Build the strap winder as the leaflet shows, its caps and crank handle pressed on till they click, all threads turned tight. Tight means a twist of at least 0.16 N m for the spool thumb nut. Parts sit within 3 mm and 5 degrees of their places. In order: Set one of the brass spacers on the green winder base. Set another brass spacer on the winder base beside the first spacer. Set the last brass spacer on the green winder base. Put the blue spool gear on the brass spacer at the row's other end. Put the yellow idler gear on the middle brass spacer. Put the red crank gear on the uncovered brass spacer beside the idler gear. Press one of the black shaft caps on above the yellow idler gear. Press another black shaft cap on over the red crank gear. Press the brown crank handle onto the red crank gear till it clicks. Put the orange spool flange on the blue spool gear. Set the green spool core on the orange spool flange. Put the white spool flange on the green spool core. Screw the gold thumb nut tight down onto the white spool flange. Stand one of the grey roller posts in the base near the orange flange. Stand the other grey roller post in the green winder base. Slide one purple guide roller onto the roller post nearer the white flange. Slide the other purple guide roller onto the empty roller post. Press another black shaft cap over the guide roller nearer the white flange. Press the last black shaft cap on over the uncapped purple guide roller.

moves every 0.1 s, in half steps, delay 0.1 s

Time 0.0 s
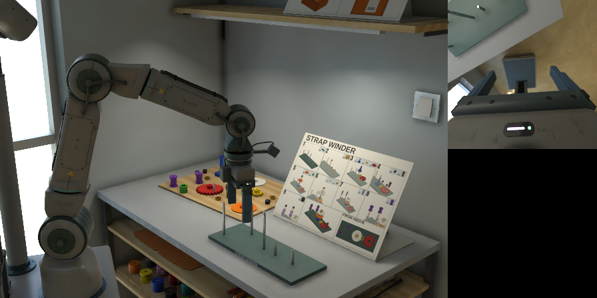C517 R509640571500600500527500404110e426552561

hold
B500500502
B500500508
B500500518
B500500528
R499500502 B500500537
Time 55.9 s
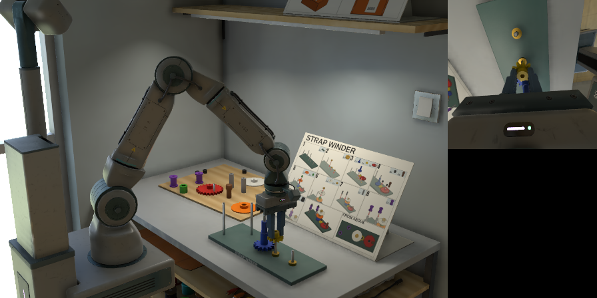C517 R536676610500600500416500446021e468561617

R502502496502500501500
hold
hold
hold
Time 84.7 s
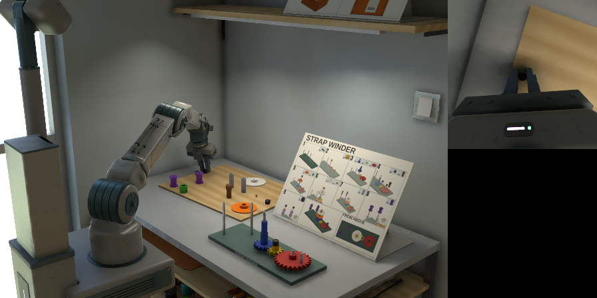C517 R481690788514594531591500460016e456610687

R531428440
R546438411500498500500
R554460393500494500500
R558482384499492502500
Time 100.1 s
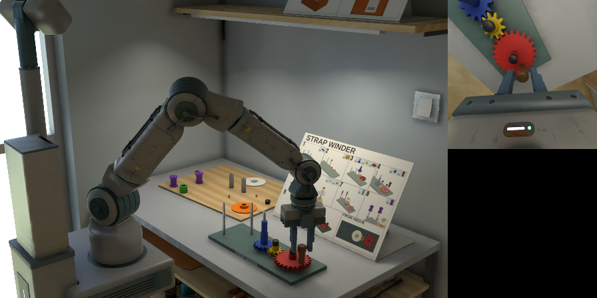C517 R552678590500600500598500517033e479571580

R498470499
R500474500
R500484500
hold
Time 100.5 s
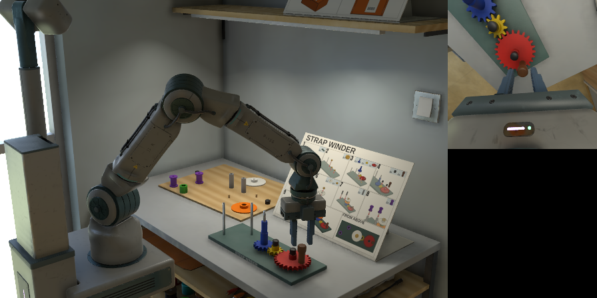C517 R552672590500600500598500517033e476569580

hold
R500502500500500500467
hold
R500500500
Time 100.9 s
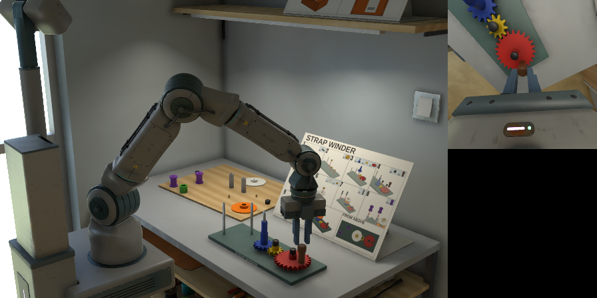C517 R552672590500600500598500517003e476569581

hold
R500500500
R500510500
R500518500
R500522500
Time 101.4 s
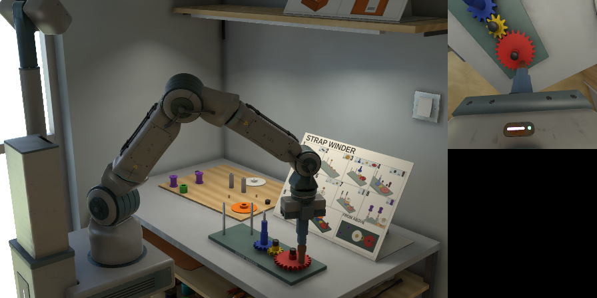C517 R552673590500600500598500517000e476569580

R500526500
R500534500
R499540502
hold
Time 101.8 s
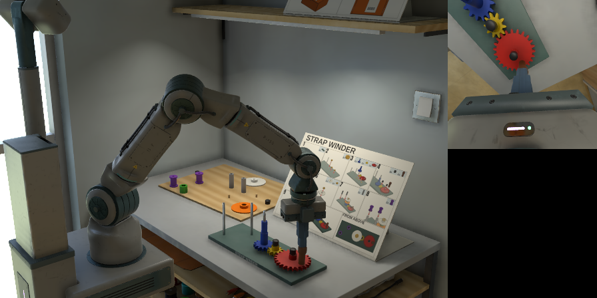C517 R552674590501600500598499517000e477570580

hold
R497528501
R497516501
R497504501
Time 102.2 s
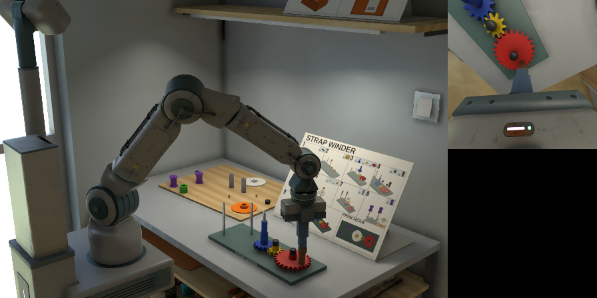C517 R552674590501600500598499517000e477570580

R497494501500500500536
R499492502500500500500
R499492502
hold
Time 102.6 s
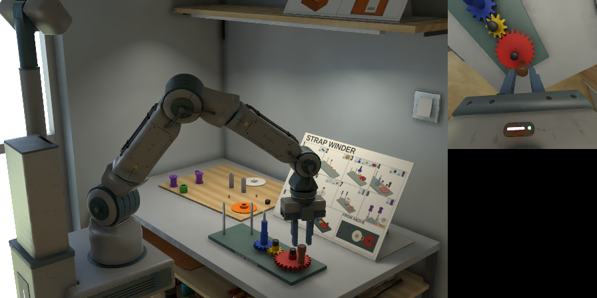C517 R552673590500600500598500517036e476569581

R500502500
R500512500
R500522500
R500526500
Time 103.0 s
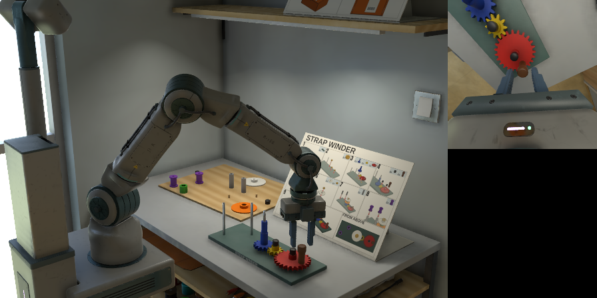C517 R551674590500600500598500517036e477569581

R500526500
R500516500
R500506500
hold
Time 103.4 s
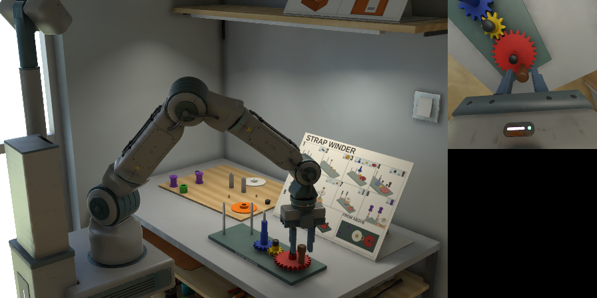C517 R552678590500600500598500518036e479571580

R500500500500500500464
hold
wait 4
R499496502
R499490502
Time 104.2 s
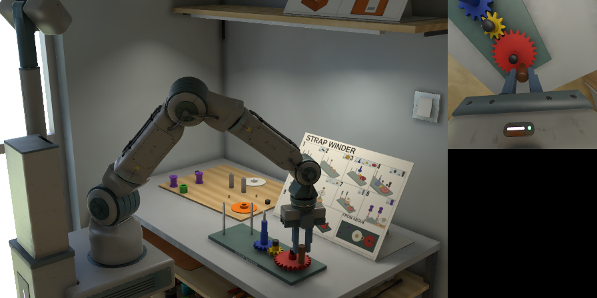C517 R552678590500600500598500517022e479571580

hold
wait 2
R500498500
R500502500
hold
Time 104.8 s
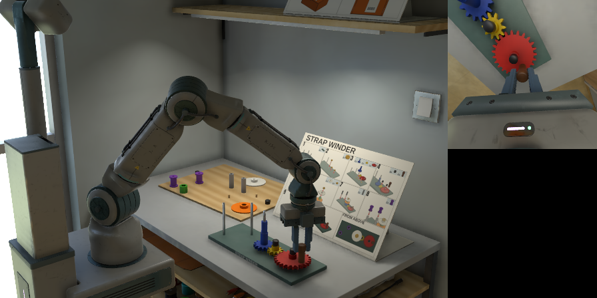C517 R552677590500600500598500518022e478570580

R500502500
hold
hold
R500500500500500500511
hold
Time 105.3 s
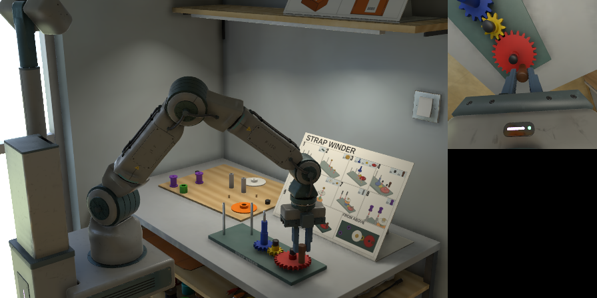C517 R552678590500600500598500517022e479571580

hold
hold
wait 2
R500478500
R499460508500502500507
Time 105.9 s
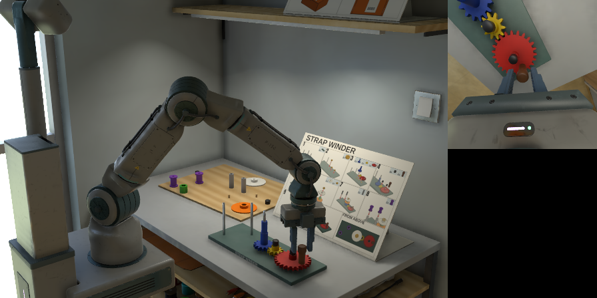C517 R552678590500600500598500517033e479571580

R494460543500506500500
R491476584500510500500e494488532
R487492617500520500500
R484504629500530500500
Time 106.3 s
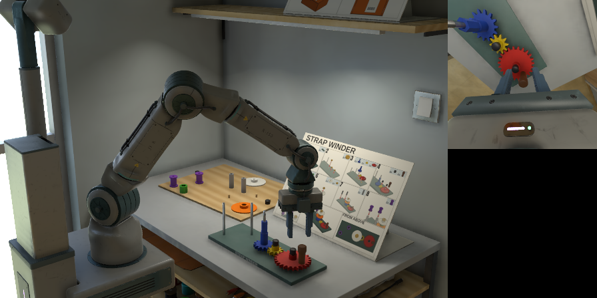C517 R551671602500600500599500512040e476568584

R481510636500530500500
R477514634500528500500
R471514634500528500500
R466514631500528500500
